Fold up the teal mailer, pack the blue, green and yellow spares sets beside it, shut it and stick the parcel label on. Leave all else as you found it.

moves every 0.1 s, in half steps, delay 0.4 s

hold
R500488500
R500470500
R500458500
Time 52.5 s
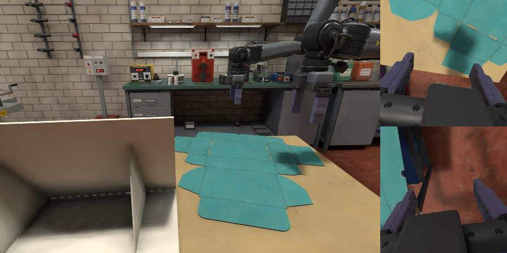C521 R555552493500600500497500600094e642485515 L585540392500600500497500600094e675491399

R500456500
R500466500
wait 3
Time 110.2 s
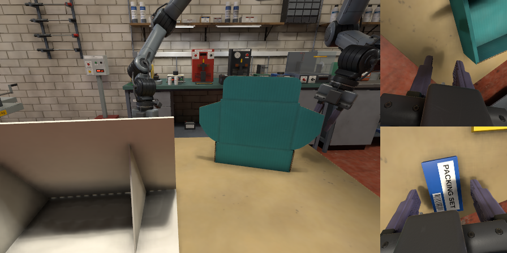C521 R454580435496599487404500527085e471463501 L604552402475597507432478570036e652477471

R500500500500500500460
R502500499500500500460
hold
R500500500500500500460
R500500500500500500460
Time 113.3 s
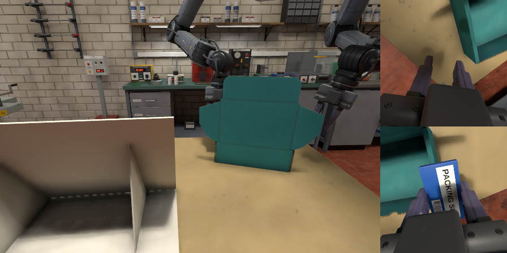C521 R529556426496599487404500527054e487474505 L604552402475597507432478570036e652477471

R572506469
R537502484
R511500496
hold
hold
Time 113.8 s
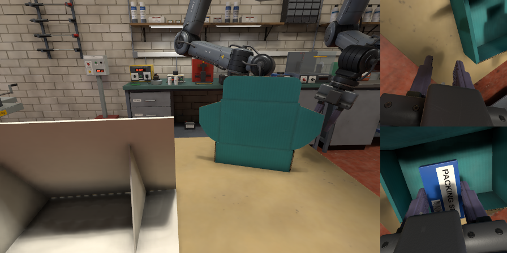C521 R560559413496599486404500527054e498486482 L604552402476597507432478570036e652477471

R500518500
R500538500
R499554498
R500564500
R502566499
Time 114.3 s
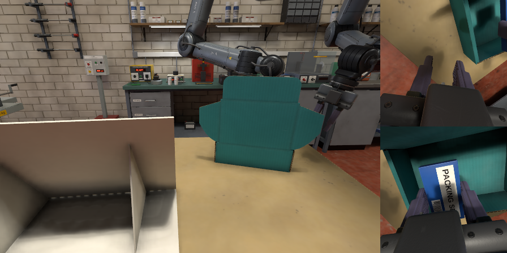C521 R565560411496599486404500527054e501487478 L604552402475597507432478570036e652477471

R502560499
R500548500
R498536501500500500513
R498520501
hold
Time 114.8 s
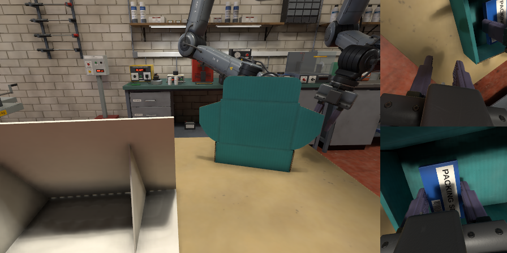C521 R565575411496599487404500527054e503488473 L604552402475597507432478570036e652477471

hold
hold
hold
hold
hold
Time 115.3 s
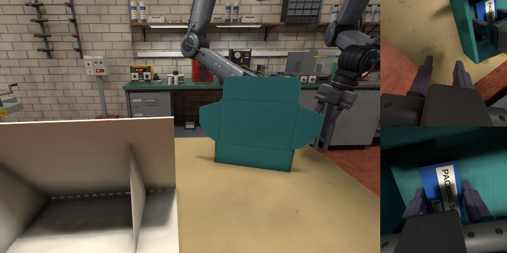C521 R565583411496599487404500527067e505489471 L604552402475597507432478570036e652477471

R500480500
R500456500
R501436502
R502422499
R500416500
R500416500
R500430500
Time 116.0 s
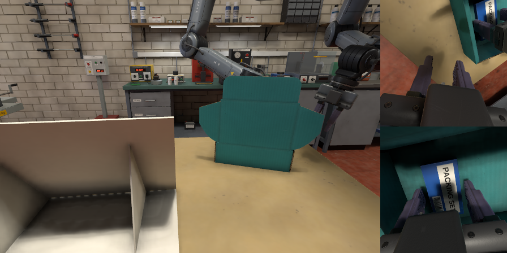C521 R565578411496599486404500527067e503488473 L604552402475597507432478570036e652477471

R500448500
R500472500
hold
R499500498
hold
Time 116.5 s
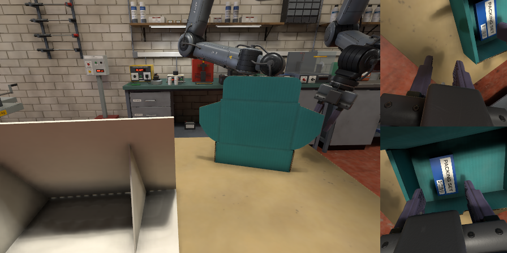C521 R565557411496599486404500527067e502487480 L604552402475597507432478570036e652477471

B499500501
B497499511
B493497528
B489495544
B486493554
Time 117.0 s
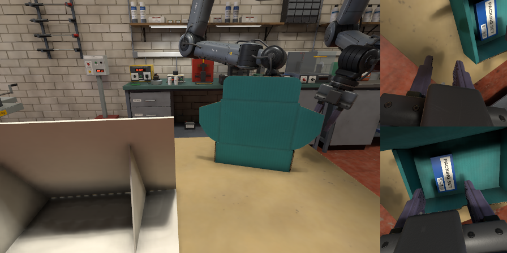C521 R565553411496599487404500527067e502487481 L604552402475597507432478570036e652477471

B486493555
B488494547
B492496531
B497499512
hold
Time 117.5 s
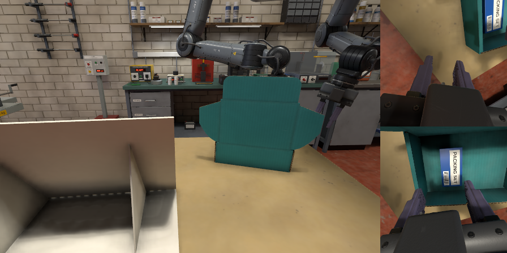C521 R572553414498599486401500513067e500487475 L612552411475597503423478560036e650477484

hold
hold
hold
hold
R500502500 L500502500
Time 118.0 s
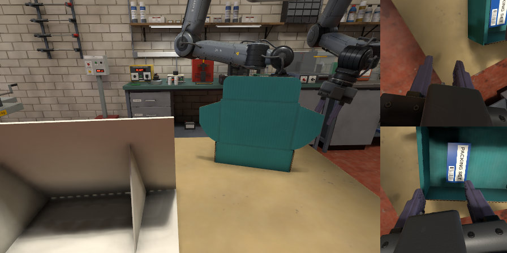C521 R575553416499599486400500505067e498487470 L615552416475597501419478554036e647477494

R500512500e500512500 L500512500e500512500
R500524500e500526500 L500524500e498526501
R500528500e500532500 L500530500e496532501
R500522500e500524500 L500522500e496524501
hold
hold
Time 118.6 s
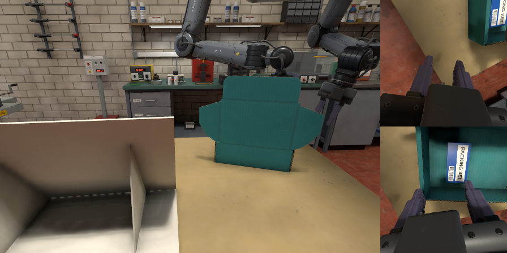C521 R575554416499599486400500505067e499488470 L615553416475597501419478554036e647478493

L500500500
hold
hold
R468502506500508500512
R433502513499518503500
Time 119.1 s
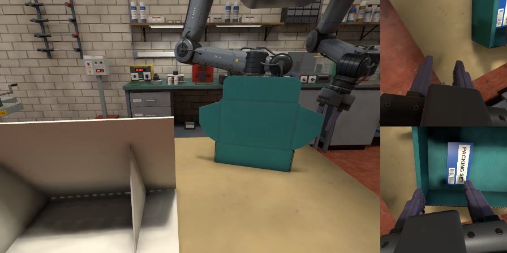C521 R575559416499599486400500505067e499493470 L615558416475597501419478554036e647483493

R398502521499528503500
R379502521497536503500
R368504526497538503500
R367504524497538503500
R369504524497538505500
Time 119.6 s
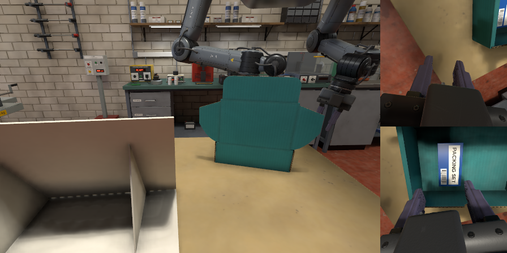C521 R568559418497599486401499512067e494491473 L615558416475597501419478554036e647483493

R369502524497538505500
R369502522497538503500
R366504521497538505500e531470587
R365504517497538505500e544484568
R364504515497538505500e553496550
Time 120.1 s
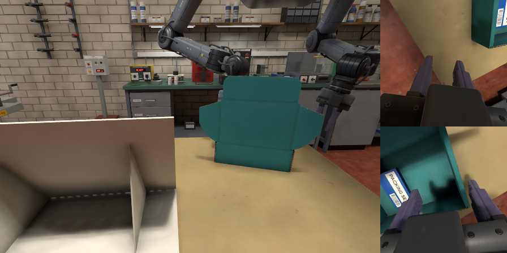C521 R532560424489598486411497546079e478479494 L615558416474597501419478554036e647483493

R362506515497538505500e558510530
R363506511497540505500e552522507
R364506509497540505500e541530485
R365506504497538505500e526534469
R364508500499538504500e509534453
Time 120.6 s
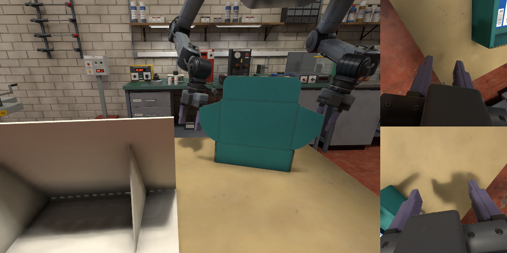C521 R495561429482598489433496574079e488472516 L615558416474597501419478554036e646483493

R365508498499540504500e490532442
R367510495497540505500e477526438
R365510496497538505500e463520434
R364508494497538505500e451510429
R364508494497540505500e442502428
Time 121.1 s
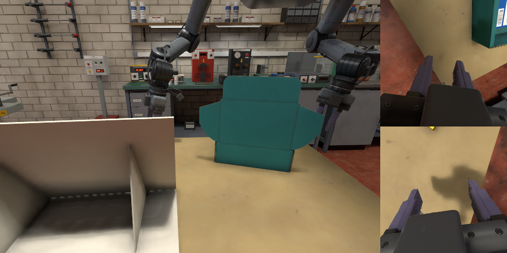C521 R457563431475597495465496594079e498481511 L615558416475597501419478554036e647483493

R364508494497540505500e434492422
R369508495497538505500
R389504495499530504500
R417502496499522504500
R456500499499512504500
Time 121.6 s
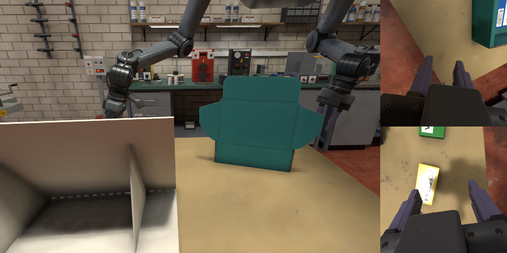C521 R420566429472596503503498600079e488485492 L615558416475597501419478554036e647483494

R485500500501504502500
hold
hold
hold
hold
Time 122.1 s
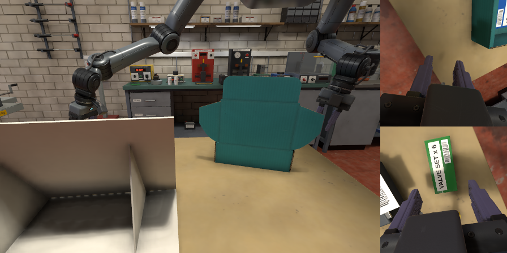C521 R395568428471595508528500596079e474481475 L615558416475597501419478554036e647483494

R494516502
R487534504
R483546505
R480550504
R482548503
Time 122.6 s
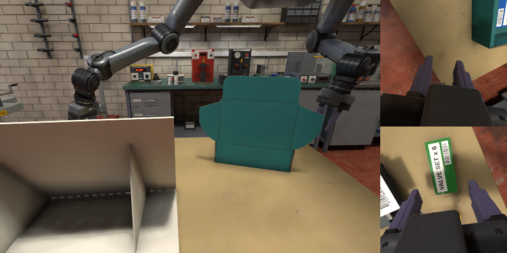C521 R395568428470595508528500596079e474481475 L615558416475597501419478554036e647483493

R487540504
R492522502
hold
R500502500
R501502502500500500460
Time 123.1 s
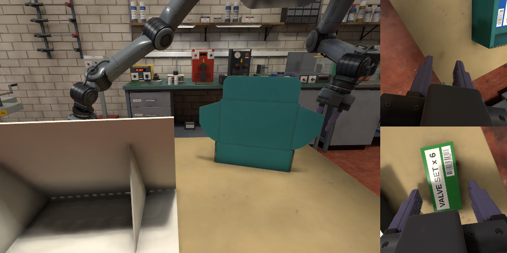C521 R390581429471595509528500596079e469477463 L615558416475597501419478554036e647483493

R500500500500500500460
R500500500500500500460
hold
R500500500500500500460
R500500500500500500460
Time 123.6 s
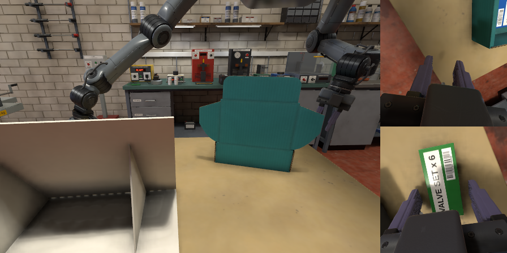C521 R389583429470595508528500596079e468475458 L615558416475597501419478554036e647483493

R500500500500500500460
R500500500500500500490
R500500500500500500490
R500500500500500500490
hold
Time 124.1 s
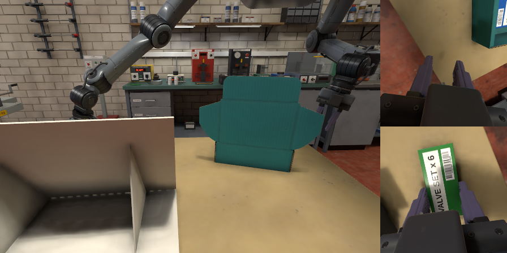C521 R389583429470595508528500596049e468475458 L615558416475597501419478554036e647483493

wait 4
R500470500
R504438499
R521422502500492500500e516512593
R542418500500484500500
R570434501500474500500
R604466503500464500500
R626486503502456499500
R632492501502454499500e553500588
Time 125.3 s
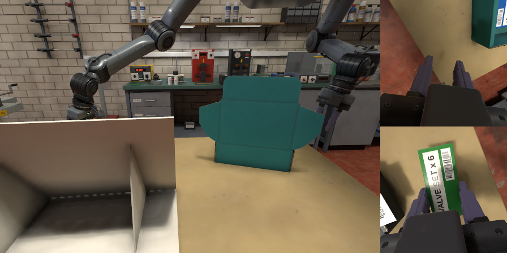C521 R393570429470595507524500597049e470478472 L615558416475597501419478554036e647483493

R630490500499454498500e543488583
R632490499499454498500e537480579
R634492498499454498500e527472573
R634492498500452500500
R630492500500452500500
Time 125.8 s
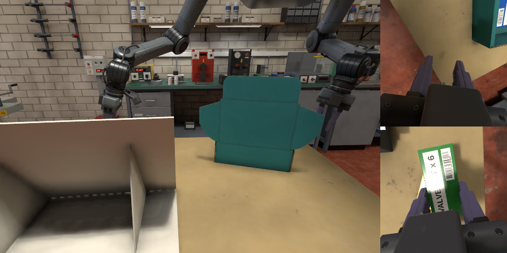C521 R423562430469595496487500599049e484481497 L615558416475597501419478554036e647483493

R632492499499454498500
R632492499499454498500e487456540
R630492500500454500500e475456527
R628490500500454500500e469464514
R632490499499454498500
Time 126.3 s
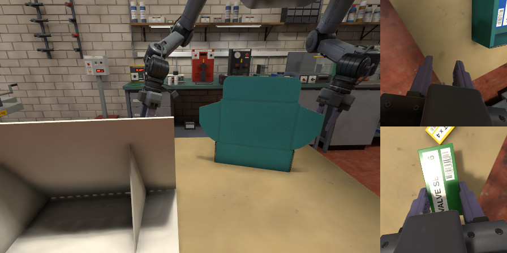C521 R459559430474595484446499584049e490473517 L615558416475597501419478554036e646483493

R632492499499456498500
R629492498498458501500
R629496489498462501500
R628500479500470500500
R626506467500482500500
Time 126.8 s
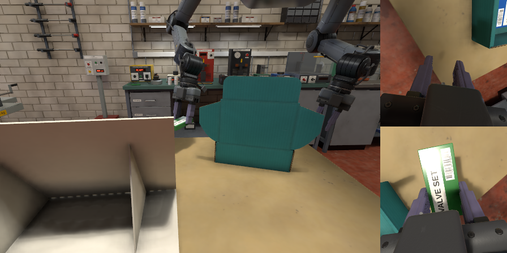C521 R495557431484595474415500553049e484463523 L615558416475597501419478554036e647483493

R623512458500490500500e555588420
R607512459
R581510464
R550506480
R520502492
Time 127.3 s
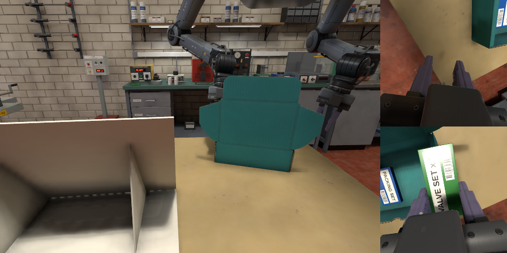C521 R531557425492595470404500528049e487474512 L615558416475597501419478554036e647483493

hold
hold
R500502500
R498516501
R498534501
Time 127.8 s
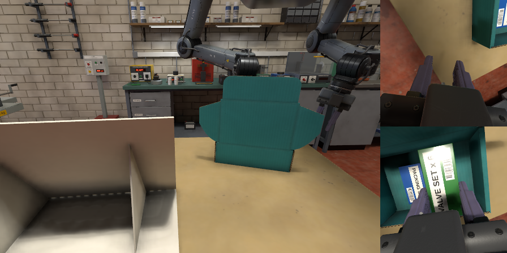C521 R546559419492595470404500527049e499488498 L615558416475597501419478554036e647483493

R498554501
R500566500
R501566502
R501558502
R498548501
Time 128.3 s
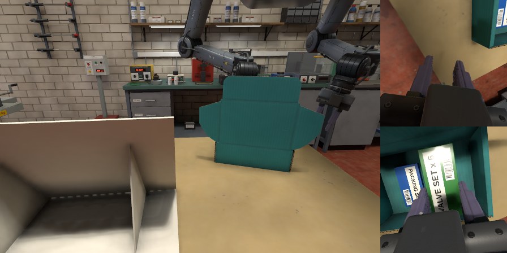C521 R546564419491595470404500527049e500487499 L615558416475597501419478554036e647483493

R498536501500500500511
R500520500
hold
hold
hold
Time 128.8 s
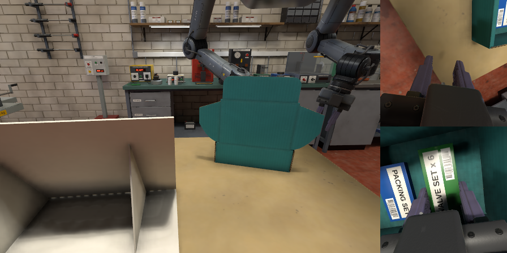C521 R546581419491595470404500527049e506489501 L615558416475597501419478554036e647483493

hold
hold
hold
R500470500
R498436501e472490504
